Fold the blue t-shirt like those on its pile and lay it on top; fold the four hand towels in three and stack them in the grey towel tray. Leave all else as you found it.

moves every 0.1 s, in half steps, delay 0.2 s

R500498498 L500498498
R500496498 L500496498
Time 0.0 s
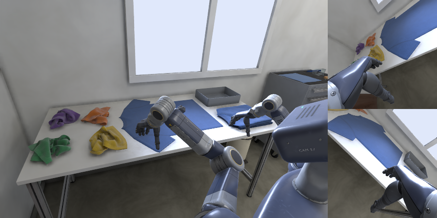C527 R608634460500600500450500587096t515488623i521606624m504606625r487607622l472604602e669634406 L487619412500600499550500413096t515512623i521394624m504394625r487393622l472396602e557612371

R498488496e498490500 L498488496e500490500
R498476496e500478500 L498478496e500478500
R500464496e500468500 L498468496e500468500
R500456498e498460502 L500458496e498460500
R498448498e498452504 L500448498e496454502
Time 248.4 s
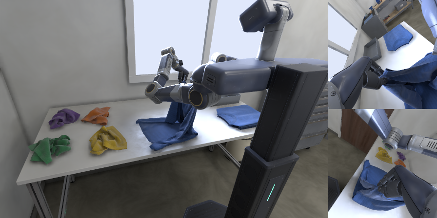C527 R549599494500600499402500478000t514540625i522549625m504550627r488547622l472549609e647563524 L533599540500600500413500452000t515462625i521449626m504451626r487453622l473451609e491587467

hold
hold
hold
hold
R500500498
hold
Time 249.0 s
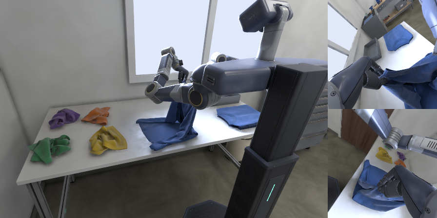C527 R549599494500600500402500478000t514540625i522549625m504550627r488547622l472549609e647563524 L533599540500600500413500452000t515462625i521449626m504451626r487453622l473451609e491586468

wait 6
R512500502 L512500500
R524500506e530502498 L524502506500498502500
R536502509500500502500e540506493 L538502509
R546504513e552514491 L548504513500498502500
R552506515500502502500 L554506515498498502500
R554508515500502504500 L554508517498498502500
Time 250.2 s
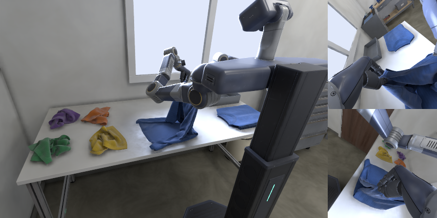C527 R554600496499600500402499478000t514540625i522549625m504550627r488547622l472549609e655565523 L538600542499600500413499451000t515462625i521449626m504451626r487453622l473451609e494586470

R554510515 L554512515500496502500
R552512515 L554512515500496502500
R550514515500500502500e558524473 L552512515500498502500
R550514515e554524471 L550512515500498502500
R550514513498500502500e551528467 L550514515500496502500e528492520
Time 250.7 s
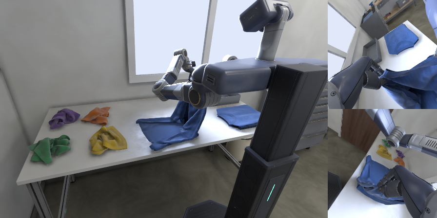C527 R569603501497600500402497479000t514540625i522549625m504550627r488547622l472549609e672572517 L553603547497600498414496448000t515462625i521449626m504451626r487453622l473451609e502585477

R548514513498500502500e551532465 L550516515500496502500
R548518515500500502500e543530463 L548518513500496500500
R546522513500500504500e543532459 L548522513
R546526513e541532457 L546526513502496500500
R546528513500500502500e537534455 L544528513502494500500
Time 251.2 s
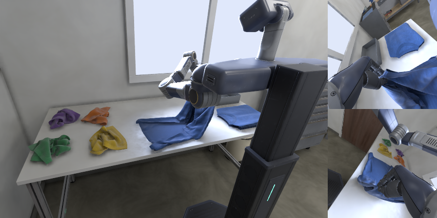C527 R582607506494600499402494479000t514540625i522549625m504550627r488547622l472549609e685580506 L567608552496600497416495446000t515462625i521449626m504451626r487453622l473451609e511584481

R544530513500500504500e533536453 L544530511
R544532513498500504500e527534454 L544530511500496498500
R542532513e525532456 L544532513502496498500
R542534511500500502500e521530454 L542534513502496498500
R540536511500500504500e519530454 L542536511502496500500
